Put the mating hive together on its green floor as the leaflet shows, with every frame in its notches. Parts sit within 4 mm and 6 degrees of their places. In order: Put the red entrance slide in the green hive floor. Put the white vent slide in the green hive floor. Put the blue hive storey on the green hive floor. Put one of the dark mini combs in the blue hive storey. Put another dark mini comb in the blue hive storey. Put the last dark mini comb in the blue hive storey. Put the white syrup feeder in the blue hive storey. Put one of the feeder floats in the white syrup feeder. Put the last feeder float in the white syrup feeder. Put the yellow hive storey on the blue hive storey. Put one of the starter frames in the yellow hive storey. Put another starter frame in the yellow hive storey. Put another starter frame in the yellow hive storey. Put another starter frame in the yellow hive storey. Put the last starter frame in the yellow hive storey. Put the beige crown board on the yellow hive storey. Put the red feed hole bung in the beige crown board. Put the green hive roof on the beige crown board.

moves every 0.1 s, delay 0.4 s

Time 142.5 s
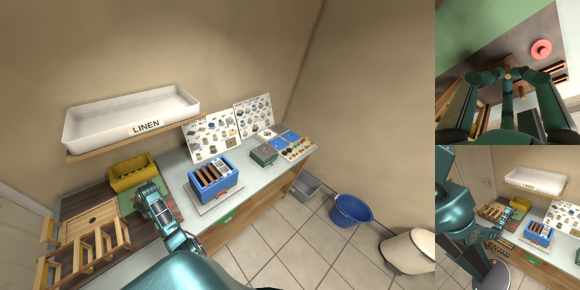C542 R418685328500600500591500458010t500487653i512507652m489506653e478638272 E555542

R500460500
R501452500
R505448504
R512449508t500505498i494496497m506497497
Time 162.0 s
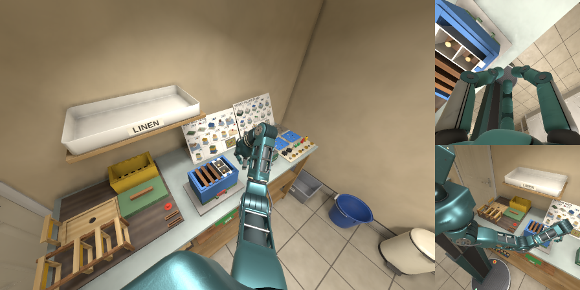C542 R533640369505600503578498438017t500484652i514508653m485509652e529618302 E555542

hold
hold
hold
R499502500
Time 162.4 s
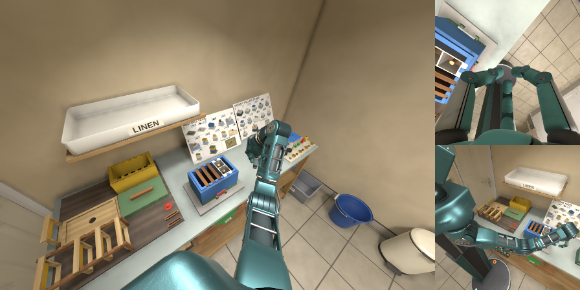C542 R546634366509600503570496429017t500484652i514508653m485509652e535616302 E555542

R500507500e500508500
R500515500e500516500
R500522500e500522499
R500527500e499525498
R500526500e499525498
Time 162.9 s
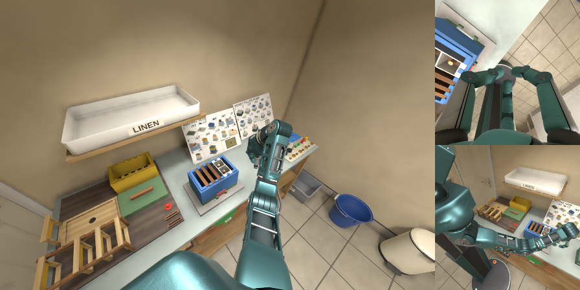C542 R546634366509600503570495429017t500484652i514508653m485509652e535616302 E555542

R500523500e500523499
R500520500e500521500
R500521500e500522500
R500522500e500522500
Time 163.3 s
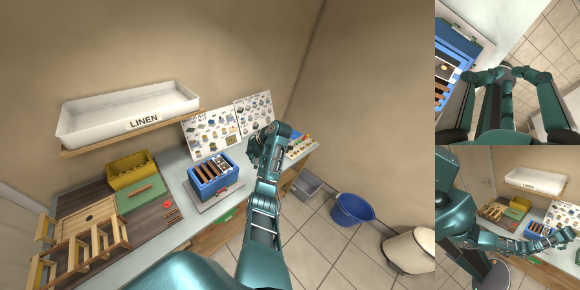C542 R546635366509600503570495429017t500484652i514508653m485509652e535616302 E555542

R500519500e500520501
R500512500e501516502
R500504500
hold
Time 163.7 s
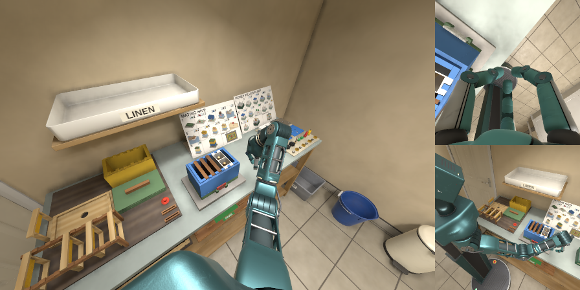C542 R546636366509600503570495429017t500484652i514508653m485509652e535616302 E555542

hold
hold
hold
B499500500
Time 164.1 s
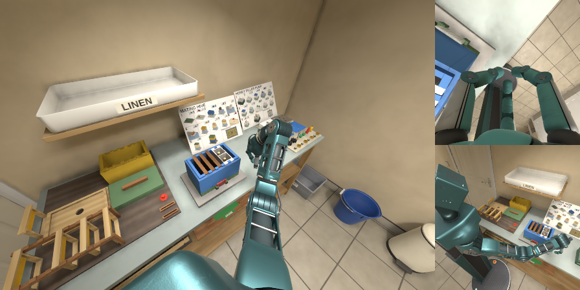C542 R546634366509600503570495429017t500484652i514508653m485509652e535615302 E555542

B492500500
B481500500
B468500500
B457500499
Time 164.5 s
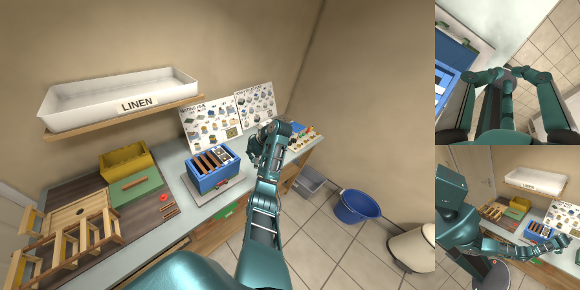C542 R546634366509600503570495429017t500484652i514508653m485509652e535615302 E555542

B447500499
B441500499
B436500499
B434500499
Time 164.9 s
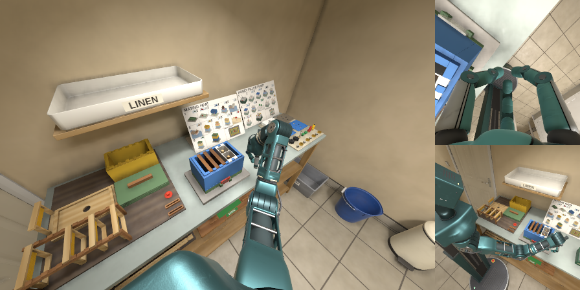C542 R546634366509600502570495429017t500484652i514508653m485509652e536615303 E555542

B434500499
B437500500
B442500500
B450500500
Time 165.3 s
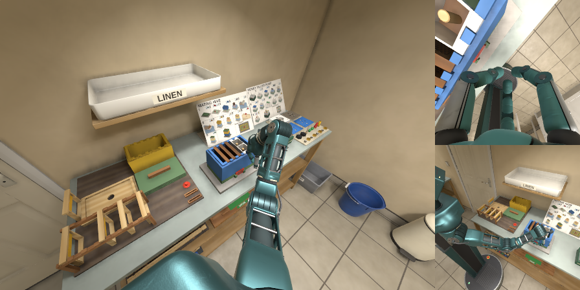C542 R546634366509600503570495429017t500484652i514508653m485509652e538615304 E555542

B459500499
B470500499
B482500500
B494500502
